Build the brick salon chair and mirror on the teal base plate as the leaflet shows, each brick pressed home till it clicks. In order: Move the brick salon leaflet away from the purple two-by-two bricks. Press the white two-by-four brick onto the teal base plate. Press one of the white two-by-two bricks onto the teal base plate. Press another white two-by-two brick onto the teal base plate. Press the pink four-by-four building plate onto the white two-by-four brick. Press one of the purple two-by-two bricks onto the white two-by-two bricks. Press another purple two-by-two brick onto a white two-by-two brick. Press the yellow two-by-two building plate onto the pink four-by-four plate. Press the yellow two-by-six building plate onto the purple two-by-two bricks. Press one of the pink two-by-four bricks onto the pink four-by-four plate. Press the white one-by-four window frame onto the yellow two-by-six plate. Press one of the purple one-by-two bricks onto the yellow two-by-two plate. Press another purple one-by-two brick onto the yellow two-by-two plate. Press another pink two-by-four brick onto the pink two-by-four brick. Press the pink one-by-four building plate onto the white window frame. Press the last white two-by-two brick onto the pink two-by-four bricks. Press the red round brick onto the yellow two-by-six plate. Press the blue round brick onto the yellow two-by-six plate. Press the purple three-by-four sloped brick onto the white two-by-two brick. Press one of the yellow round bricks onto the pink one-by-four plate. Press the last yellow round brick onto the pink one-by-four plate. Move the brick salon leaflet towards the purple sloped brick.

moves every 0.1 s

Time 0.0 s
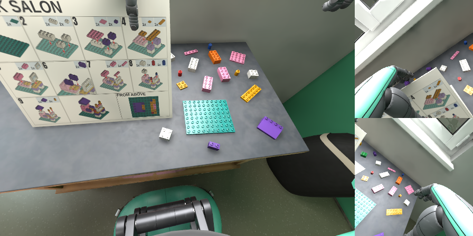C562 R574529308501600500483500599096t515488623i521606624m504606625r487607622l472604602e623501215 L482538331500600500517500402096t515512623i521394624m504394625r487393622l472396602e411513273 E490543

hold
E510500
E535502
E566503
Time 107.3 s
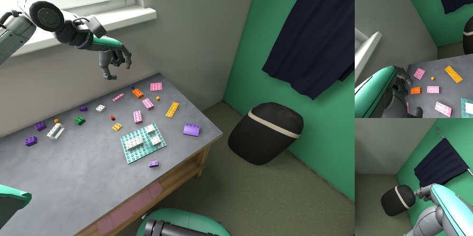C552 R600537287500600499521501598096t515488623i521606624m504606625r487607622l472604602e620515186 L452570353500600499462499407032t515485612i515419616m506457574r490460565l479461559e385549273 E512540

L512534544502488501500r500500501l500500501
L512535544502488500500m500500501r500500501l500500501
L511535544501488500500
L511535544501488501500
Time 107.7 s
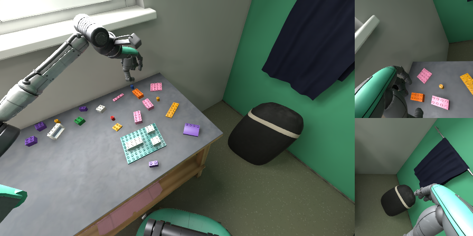C552 R600537287500600499521501598096t515488623i521606624m504606625r487607622l472604602e620515186 L457585372500600499479499402036t515488611i515418612m506457575r490460566l479461560e397560285 E512540

L512534544501489501500
L512534544501489500500
L511534545502488500500
L511535544502488501500
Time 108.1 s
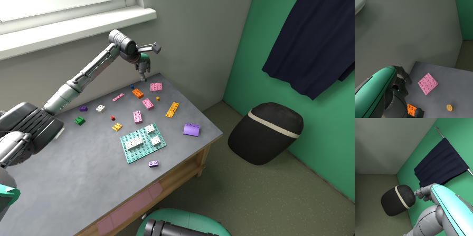C552 R600537287500600499521501598096t515488623i521606624m504606625r487607622l472604602e620515186 L462601391500600499496499400036t515488611i515418612m506457575r490460566l479461560e414566294 E512540

L511535542501489501500
L510534538501490500500
L507531528502492500500
L503526517502495501500
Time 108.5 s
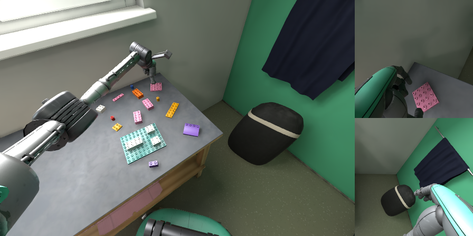C552 R600537287500600499521501598096t515488623i521606624m504606625r487607622l472604602e620515186 L466616405500600499509499400036t515488611i515418612m506457575r490460566l479461560e433565302 E512540

L500514508
L500504502
hold
hold
hold
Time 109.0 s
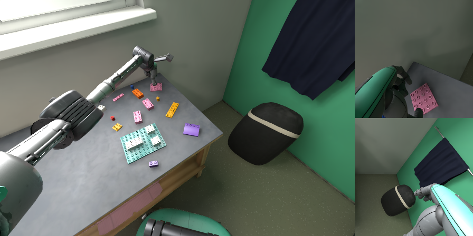C552 R600537287500600499521501598096t515488623i521606624m504606625r487607622l472604602e620515186 L466618406500600500510500400036t515488611i515418612m506457575r490460566l479461560e437565303 E512540

hold
L497506500t500502504i500497505
L495513500
L496519500
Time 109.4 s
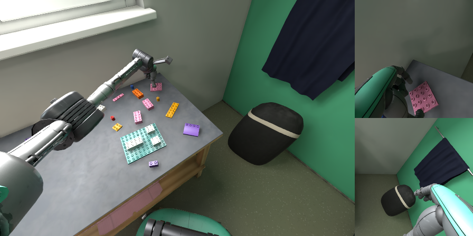C552 R600537287500600499521501598096t515488623i521606624m504606625r487607622l472604602e620515186 L465621406500600500510500400039t515490614i515415616m506457575r490460566l479461560e437566302 E512540

L498520500t500501502
L500517500
L500512500
L500506500
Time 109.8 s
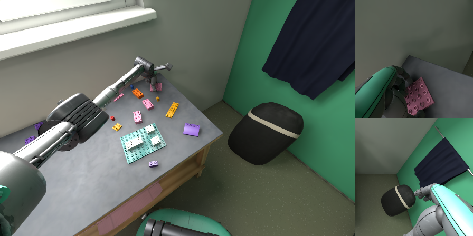C552 R600537287500600499521501598096t515488623i521606624m504606625r487607622l472604602e620515186 L465629406500600500510500400041t515491616i515415617m506457575r490460566l479461560e440567302 E512540

hold
hold
L500502500500499500500
hold
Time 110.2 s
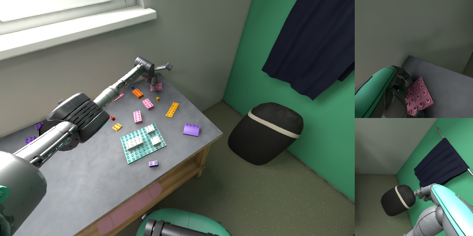C552 R600537287500600499521501598096t515488623i521606624m504606625r487607622l472604602e620515186 L465629406500600500511500401041t515491616i515415617m506457575r490460566l479461560e440567302 E512540

hold
Li499500501
L500503500t501498497i500503496
Lt502491490i501509490
Lt501490493i501509494
Lt499498503i500501504m500500499r500500499l500500499
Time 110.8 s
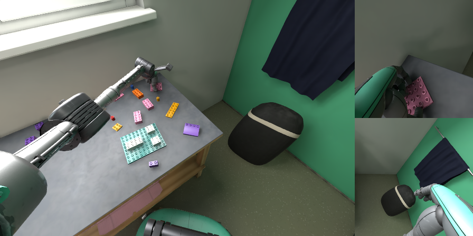C552 R600537287500600499521501598096t515488623i521606624m504606625r487607622l472604602e620515186 L465629406500600500511500401035t516487610i515417611m506457575r490460566l479461560e441567302 E512540

Lt498498506i500505506m500500497r500500497l501500497
L499501499500500500500t499497504
Lt500495497i501507497m500500497r500500497l501500497
Lt500495496m500500497r500500497l501500497
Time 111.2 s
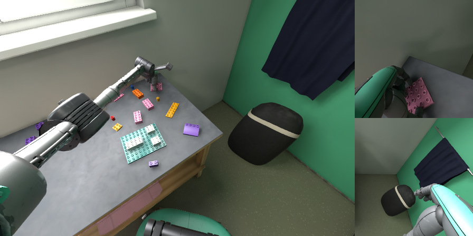C552 R600537287500600499521501598096t515488623i521606624m504606625r487607622l472604602e620515187 L465628407500600501511501401034t516486614i515418616m506457572r490460563l479461557e440567302 E512540

hold
Lm500500497r500500497l500500498
L499500499m500500497r500500497l500500498
L499498499
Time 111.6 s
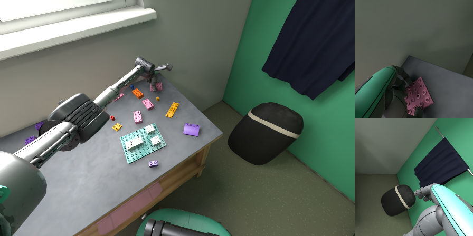C552 R600537287500600499521501598096t515488623i521606624m504606625r487607622l472604602e620515186 L465629406500600500510500401035t515487612i515418613m506457568r490460560l479461554e440567302 E512540

L499495500m500500497r500499498l500499498
L500491500
L500482498500501500500e487496500
L499474493500503500500m500499498r499499499l500499499
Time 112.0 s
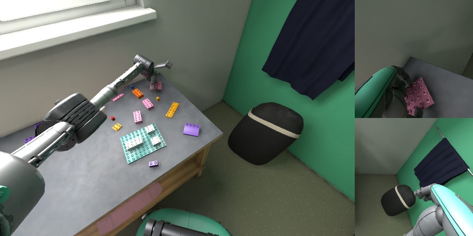C552 R600537287500600499521501598096t515488623i521606624m504606625r487607622l472604602e620515186 L465625406500600500510500400035t515487612i515419613m506457565r490459558l479460552e437566302 E512540

L498472480500508500500
L496476466499514499500
L494485455499517499500m500499499r500499499l500499499
L494492449499518500500
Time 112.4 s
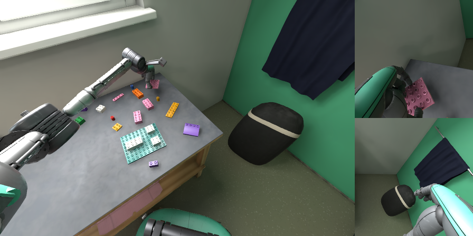C552 R600537287500600499520501598096t515488623i521606624m504606625r487607622l472604602e620515186 L463614393500600501492501400035t515487612i515419613m506455563r490459557l478459551e418569295 E512540

L494497446499519500500
L494499447499519500500
L494500447499519499500e458488470
L494499447499518499500
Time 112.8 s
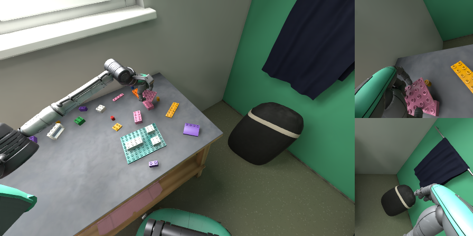C552 R600537287500600499520501598096t515488623i521606624m504606625r487607622l472604602e620515186 L461613370500600501465501406036t515487612i515419613m506455563r490458556l478458551e399568281 E512540

L493499447499518499500
L493500448499519500500
L494500448498519500500
L494499448498518499500
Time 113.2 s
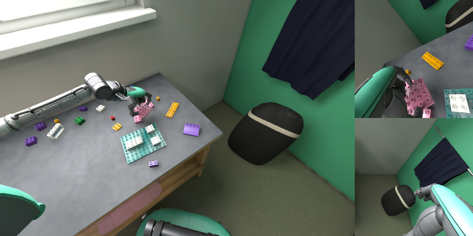C552 R600537287500600499520501598096t515488623i521606624m504606625r487607622l472604602e620515186 L458613348499600501441500419036t515487612i515419613m506455563r490458556l478458551e384557268 E512540

L493499448499518499500t502493500r500499499
L493500448499518499500
L494501449499518499500
L495504453499517500500
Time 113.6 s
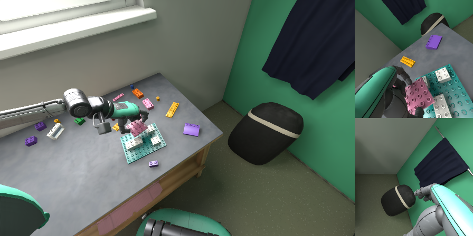C552 R600537287500600499521501598096t515488623i521606624m504606625r487607622l472604602e620515186 L456613325500600501422500438035t517487613i515419613m506455563r490457555l478458550e376538258 E512540

L496511465499513500500
L497515478500508499500t499493499
L498511490
L499504497499501500500
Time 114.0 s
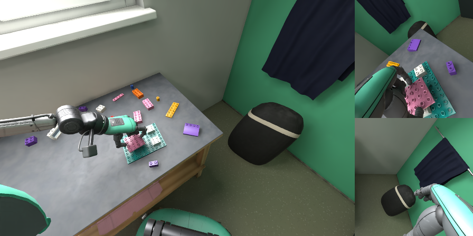C552 R600537287500600499520501598096t515488623i521606624m504606625r487607622l472604602e620515186 L454618314500600501414501448035t516487613i515419613m506455563r490457555l478458550e376531255 E512540

hold
hold
L498501502499501500500
L497502503498503499500
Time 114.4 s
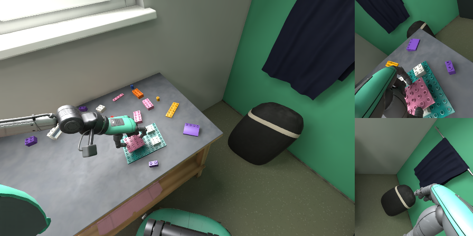C552 R600537287500600499521501598096t515488623i521606624m504606625r487607622l472604602e620515186 L454618314500600500414500449035t516487613i515419613m506455563r490457555l478458550e376532255 E512540

L497503503498504499500
L497503503499504500500
L496502503499503500500
L497502502498503499500
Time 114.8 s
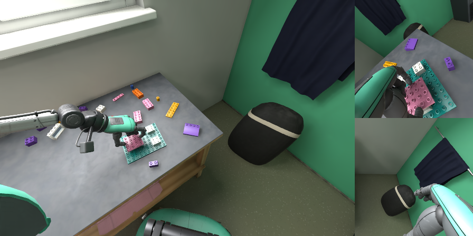C552 R600537287500600499521501598096t515488623i521606624m504606625r487607622l472604602e620515186 L452620316501600497411499454035t516487613i515419613m506455563r490457555l478458550e376534256 E512540

L498503501
L500504501
hold
hold
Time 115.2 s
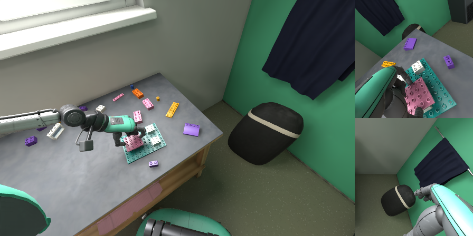C552 R600537287500600499521501598096t515488623i521606624m504606625r487607622l472604602e620515186 L452621316501600496410499456035t516487613i515419613m506455563r490457555l478458550e376535257 E512540

hold
L499501500
L499502500
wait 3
L500503500t500487497i502513497m500501501r500500501l501501501
Lt501478494i503522494m500501502r500500502l501501502
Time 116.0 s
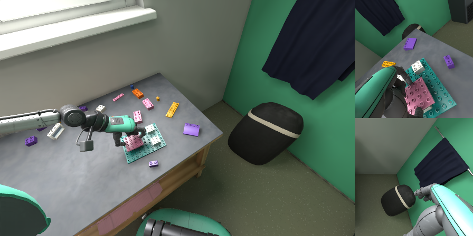C552 R600537287500600499521501598096t515488623i521606624m504606625r487607622l472604602e620515186 L452621316501600496410499456035t516487612i515419613m506455563r490457556l478459551e376536257 E512540

L499506499t502473492i504526491m500500501r500500501l500500501
L499508499t502472492
L499511499m500499499r500500499
L499513499l500500499
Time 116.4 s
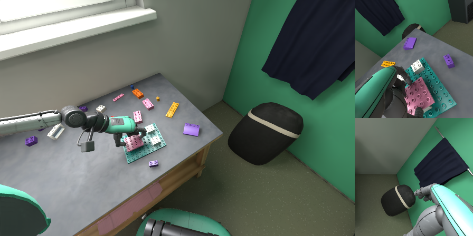C552 R600537287500600499521500598096t515488623i521606624m504606625r487607622l472604602e620516187 L452622317502600496410500456036t516487612i515419613m506455564r490457557l478458552e376536257 E512540

L499514499t501473493i504527491m500500499
L499516499
hold
hold
hold
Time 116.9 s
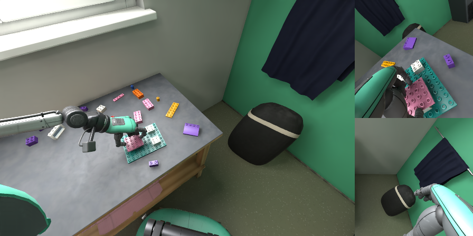C552 R600537287500600500521500598096t515488623i521606624m504606625r487607622l472604602e620516187 L452623317501600497410500456037t516489611i515420612m506455563r490457556l478459551e376537258 E512540

hold
L498511498
L498507498
L498504499
L498501499t501478496i503519495
